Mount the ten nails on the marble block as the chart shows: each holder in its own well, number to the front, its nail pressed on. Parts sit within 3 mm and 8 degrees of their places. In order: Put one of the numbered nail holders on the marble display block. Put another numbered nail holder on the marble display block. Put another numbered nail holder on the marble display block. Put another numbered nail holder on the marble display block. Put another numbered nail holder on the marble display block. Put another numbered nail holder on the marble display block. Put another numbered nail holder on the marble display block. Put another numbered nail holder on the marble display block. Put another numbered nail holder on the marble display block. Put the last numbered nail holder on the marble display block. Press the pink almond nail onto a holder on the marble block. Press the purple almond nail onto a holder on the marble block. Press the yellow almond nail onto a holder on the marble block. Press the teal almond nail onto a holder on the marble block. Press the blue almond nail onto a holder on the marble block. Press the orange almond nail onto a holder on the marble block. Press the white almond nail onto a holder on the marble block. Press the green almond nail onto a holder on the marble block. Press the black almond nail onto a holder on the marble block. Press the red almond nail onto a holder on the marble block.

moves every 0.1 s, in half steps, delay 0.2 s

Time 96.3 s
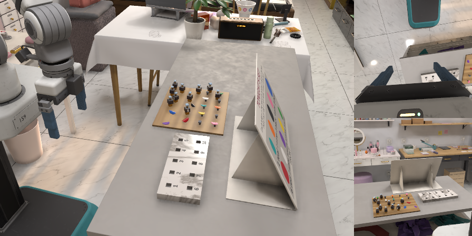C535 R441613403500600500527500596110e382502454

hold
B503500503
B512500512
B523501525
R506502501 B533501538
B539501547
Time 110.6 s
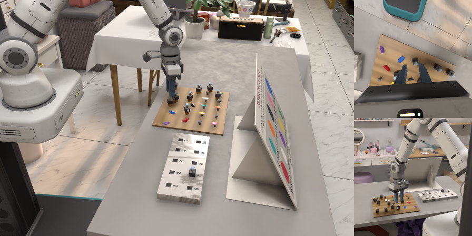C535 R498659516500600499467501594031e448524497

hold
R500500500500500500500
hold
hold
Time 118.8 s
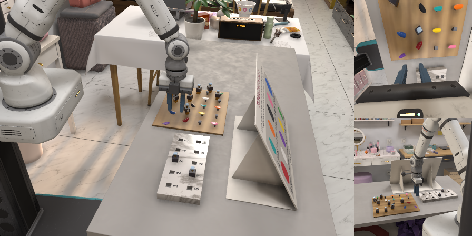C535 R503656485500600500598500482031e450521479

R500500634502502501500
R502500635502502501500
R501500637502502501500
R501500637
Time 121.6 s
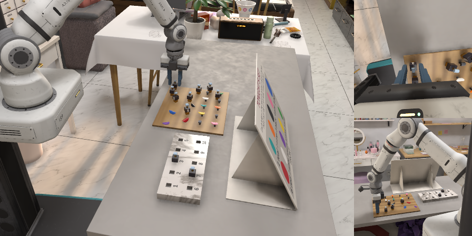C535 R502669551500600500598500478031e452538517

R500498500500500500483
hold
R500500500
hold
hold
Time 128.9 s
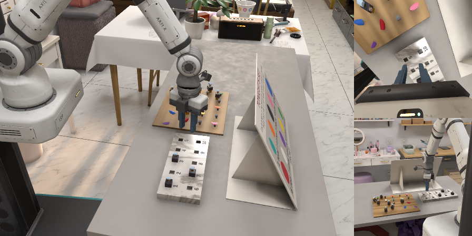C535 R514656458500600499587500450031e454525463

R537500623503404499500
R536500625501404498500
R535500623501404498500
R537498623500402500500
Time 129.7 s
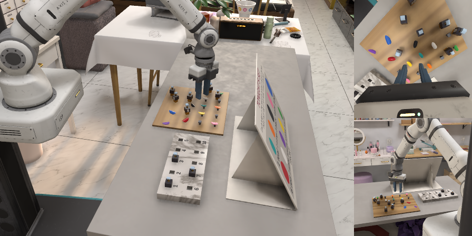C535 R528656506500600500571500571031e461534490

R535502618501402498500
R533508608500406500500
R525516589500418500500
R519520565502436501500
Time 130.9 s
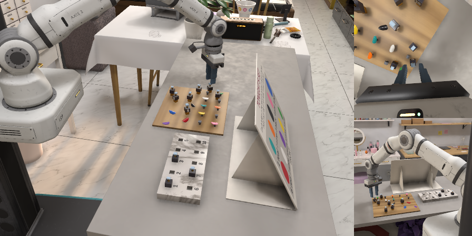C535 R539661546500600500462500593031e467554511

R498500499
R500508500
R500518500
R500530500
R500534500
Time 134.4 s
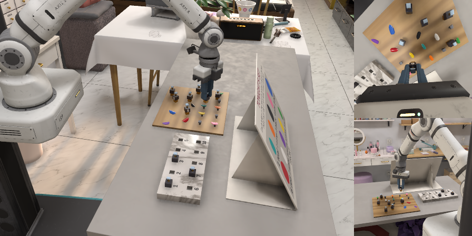C535 R531652499500600501568500574018e461533485

R476500369499596502500
R474500368499598502500
R474500368498598499500
R477498368498596499500
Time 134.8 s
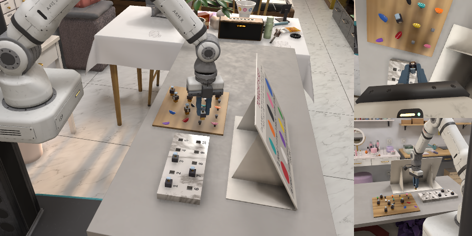C535 R525652468500600501600500505018e459529471

R476500369500596500500
R476500369499598502500
R476500369499598502500
R476502369500596500500
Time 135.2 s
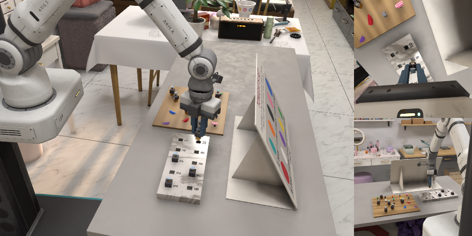C535 R520652441500600501580500439018e456527457

R476510374498596499500
R480520385497594501500
R484534416499580502500
R490542448500564500500
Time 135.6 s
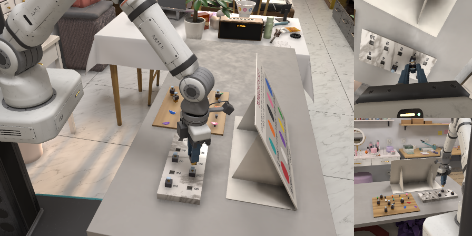C535 R515653415500600500522500403018e454529443

R496536478498538499500
R501520494498516499500
R500508500
hold
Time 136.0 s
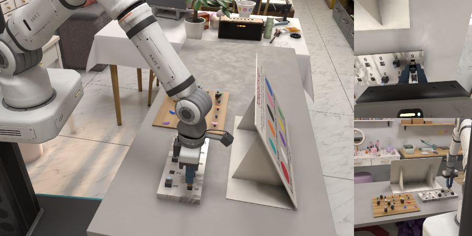C535 R514661405500600500484500401018e455535435

R499502502
hold
hold
R500498500
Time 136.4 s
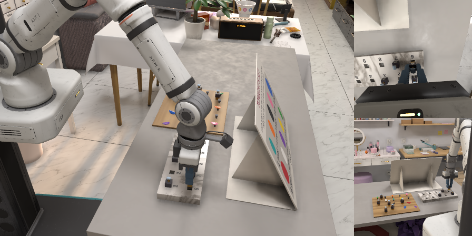C535 R514662405500600500483500401018e456536435

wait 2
R500504500
R500510500
R500516500
R500520500
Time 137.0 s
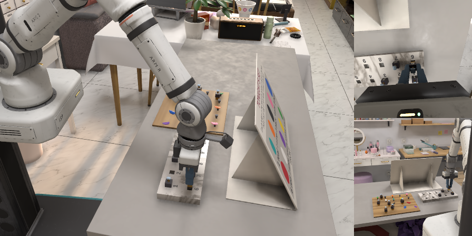C535 R514662405500600500483500401018e456536435

R497520501
R497518501
R500512500
hold
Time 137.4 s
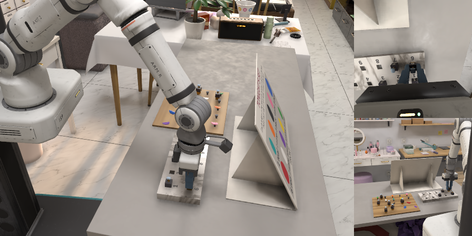C535 R514666405500600500483500401018e457538434

hold
hold
R500500500500500500513
hold
hold
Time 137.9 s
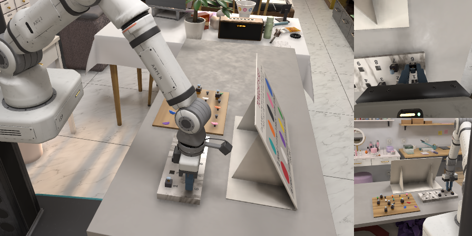C535 R514667405500600500483500401018e458539434

hold
hold
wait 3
R500494500
R499488502500498500500
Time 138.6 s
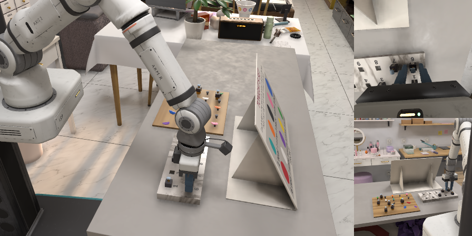C535 R514667405500600500483500401031e458539434

R499474506500494500500
R500462513500484500500
R502458528500458500500
R500464545500430500500
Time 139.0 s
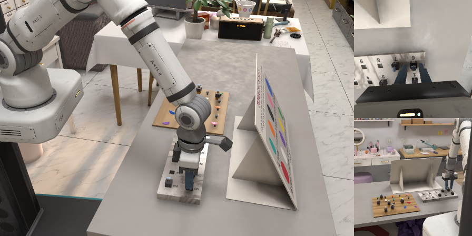C535 R514664406500600500486500401031e457538434

R501474556500412500500
R502482559500404500500
R501490561500402500500
R503492562500400500500
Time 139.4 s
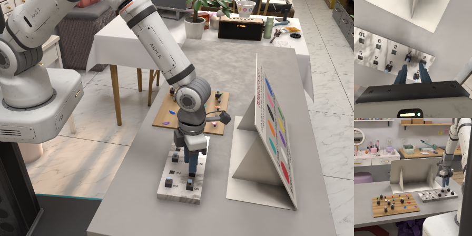C535 R514657415500600500536500407031e455532440

R502496564500400500500
R502498564500400500500
R502500564500400500500
R502498564500400500500
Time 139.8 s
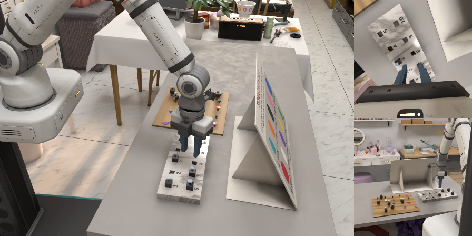C535 R514656428500600500588500453031e454528447

R500500563500400500500
R500500563500402500500
R502500564500402500500
R502500564500400500500
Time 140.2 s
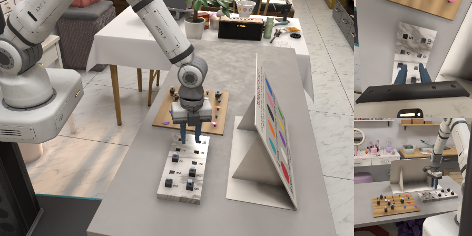C535 R515656441500600500597500522031e455527454

R503500562500400500500
R503498562499400502500
R502498564499400502500
R502500564500400500500
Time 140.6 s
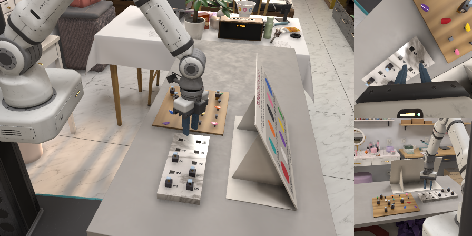C535 R515656454501600500559500580031e455526461

R500500563500400500500
R500500563500400500500
R502500564500400500500
R502500564502402501500
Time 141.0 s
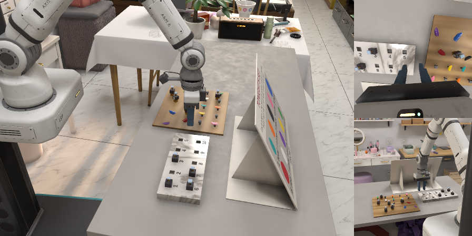C535 R515656467500600499492501600031e455525468

R503500562500402500500
R501500561500400500500
R502502564500400500500
R502504564500400500500
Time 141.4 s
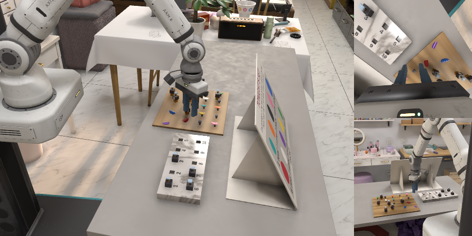C535 R516656480500600500429500571031e456526475

R501508561500400500500
R502510555500404500500
R502514541500418500500
R502518528500434500500
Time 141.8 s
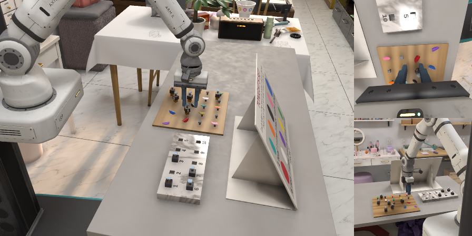C535 R516657491500600500401500516031e456527482

R500514513500460500500
R500508504
R500504500
R500502500503500499500
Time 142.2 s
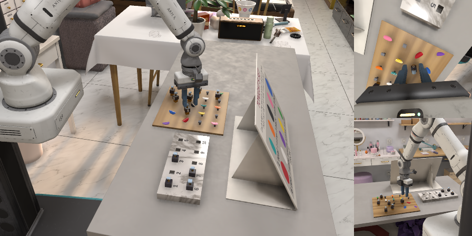C535 R516660498500600499405500469031e458529486

R498502499
R498500499500500500500
hold
hold
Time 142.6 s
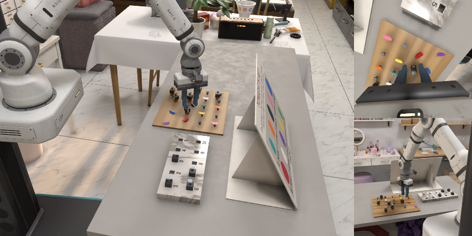C535 R516661498500600501405500467031e458530486

R500498500500508500500
R500498500500520500500
R498496504500542500500
R496496507500562500500
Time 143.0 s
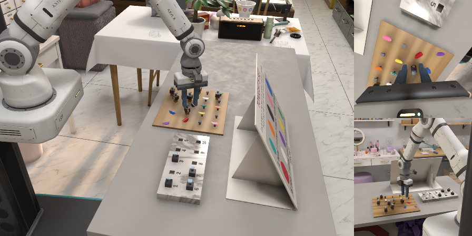C535 R516661498500600500405500469031e458530486

R496496509500572500500
R497498510500574500500
R497500510500576500500
R496500512500576500500
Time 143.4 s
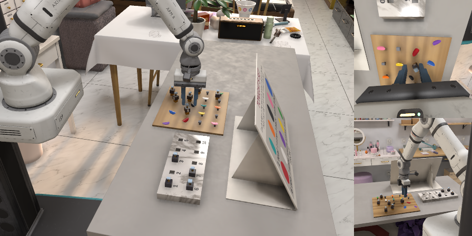C535 R516660499500600500401500514031e457529487

R495500511502576501500
R495500511502576501500
R495500511500576500500
R496500512500572500500
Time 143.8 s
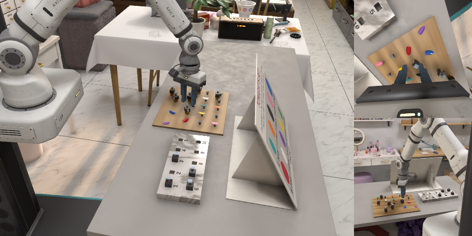C535 R515660501500600500418500558031e457529488

R497500510500562500500
R497502505500550500500
R499502502500530500500
R499502502500512500500
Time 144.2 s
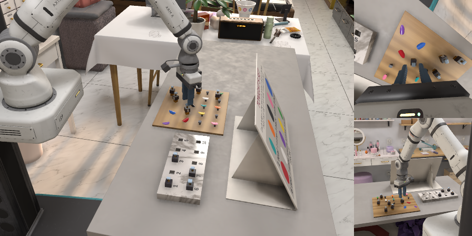C535 R514660503500600500460500592031e457529489

hold
R500502500500500500500
R500500500
hold
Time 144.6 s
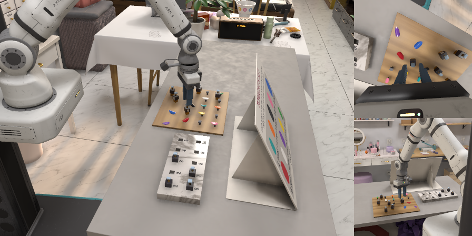C535 R514660504500600500469500595031e457529489

hold
R500510500
R500522500500498500500
R500534500
R500536500
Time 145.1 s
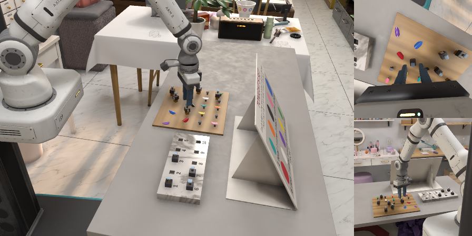C535 R514661504500600500469500595031e457530489

R500530500
R501520498
hold
hold
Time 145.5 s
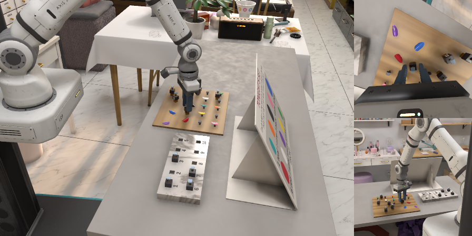C535 R514668504500600500468500595031e461534490

hold
R499500502500500500483
hold
hold
hold
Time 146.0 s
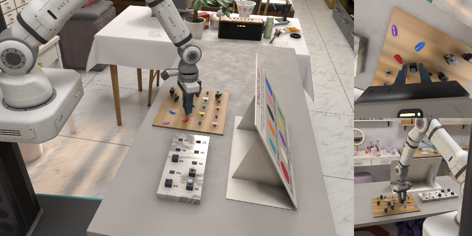C535 R514669504500600500468500595030e461535490

hold
hold
R500500500500500500495
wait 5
R500490500
R499476497500498500500
R498448486500494500500
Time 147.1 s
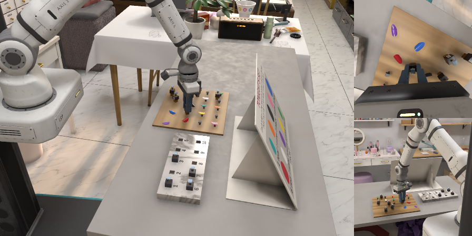C535 R514669504500600500468500595018e461535490

R494426468500488500500
R490428430500466500500
R484448398500442500500
R481474377500426500500
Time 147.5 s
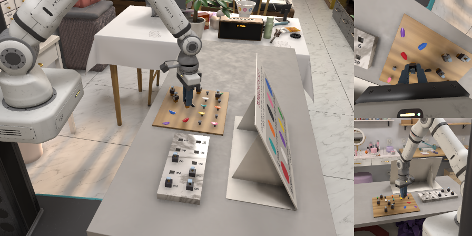C535 R513658499500600500462500592018e457529488

R481492372500418500500
R482510375497416501500
R484522385497418501500
R488536416498430499500
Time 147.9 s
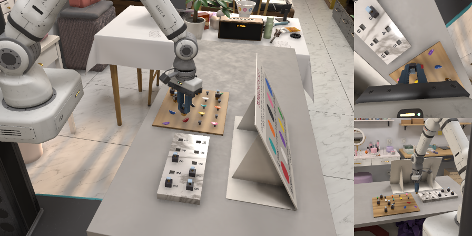C535 R510653474500600501420499560018e452522474

R492544449498444499500
R496536478498466499500
R499520493
R500508500500498500500
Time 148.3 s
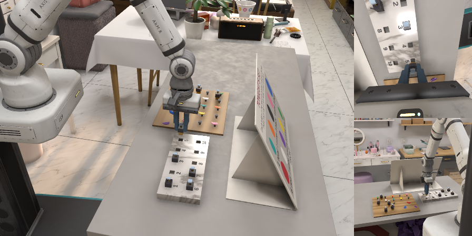C535 R508661459500600500402500519018e454525465

R499504502
hold
hold
hold
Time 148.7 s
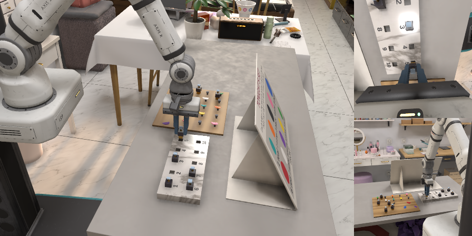C535 R508663459500600500401500516018e456526464

R500504500
R500510500
R500516500
R500520500
R500520500
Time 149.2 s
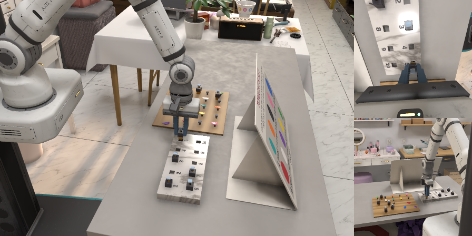C535 R508664459500600500401500516018e457527464

R500518500
R500510500
hold
hold
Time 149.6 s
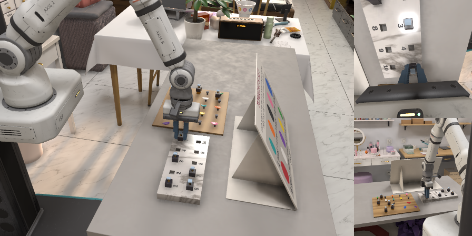C535 R508668459500600500401500516018e459529464

R500500500500500500513
hold
hold
hold
hold
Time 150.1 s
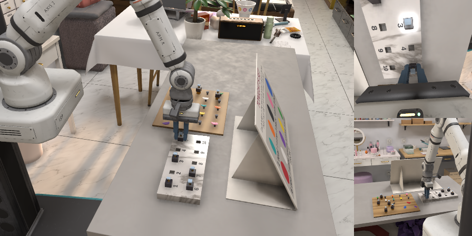C535 R508668459500600500401500516023e459530464

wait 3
R500492500
R499482502
R497462514500504500500
R496448530500514500500
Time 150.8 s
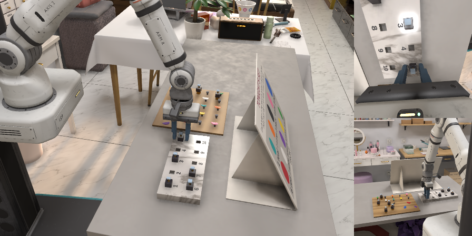C535 R508668459500600500401500516031e459530464

R496448556500540500500
R494462580500566500500
R494478593500582500500
R494490597500590500500
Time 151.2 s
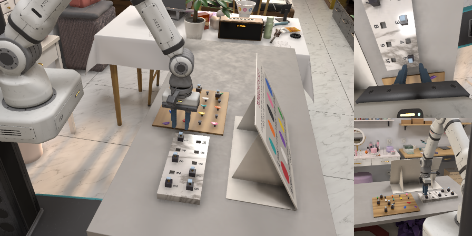C535 R507659465500600500404500529031e454524468

R494496597502594501500
R493498599502594501500
R491498598502594501500
R492500597502594501500
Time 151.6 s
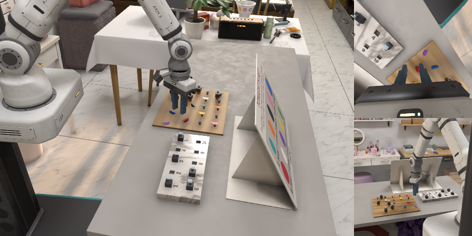C535 R506656484500600500439500579031e451522479

R494500597501594498500
R494502597501594498500
R493506595502594501500
R495510587502590501500
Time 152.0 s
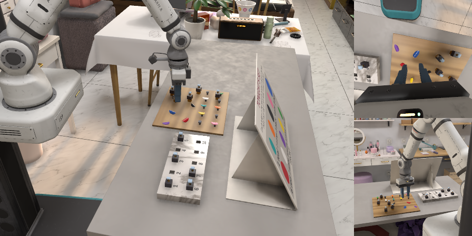C535 R504656504500600500500500600031e450523489

R495514567502578501500
R495518549503562499500
R498516526503538499500
R500510509500516500500
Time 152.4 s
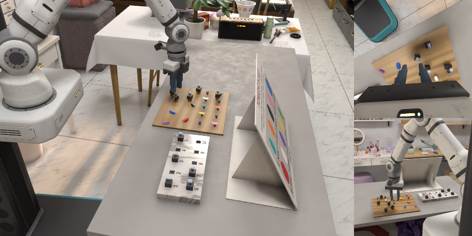C535 R503658522500600500558501581031e450526499

R500506500
hold
R500502500
hold
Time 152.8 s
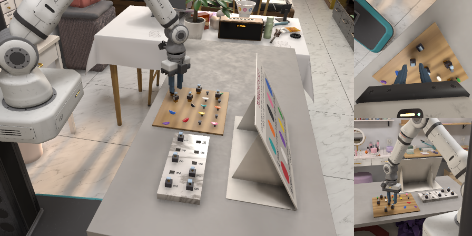C535 R503660525500600500572500570031e451528502

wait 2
R500510500
R501520498500498500500
R501532498
R501536498
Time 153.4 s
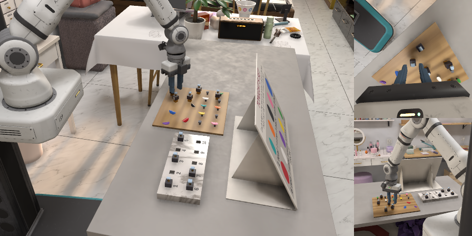C535 R503661525500600500572500570031e451528502

R500532500
R500520500
R500510500
hold
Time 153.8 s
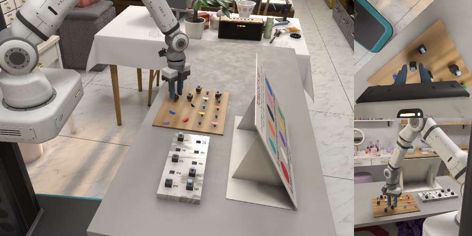C535 R503668525500600500571500571031e455532503

hold
R500498500500500500483
hold
hold
hold
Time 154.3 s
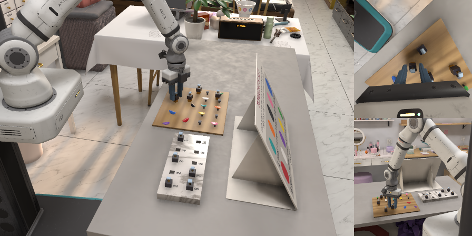C535 R503669525500600500571500571031e456533503

hold
hold
hold
R498500499500500500495
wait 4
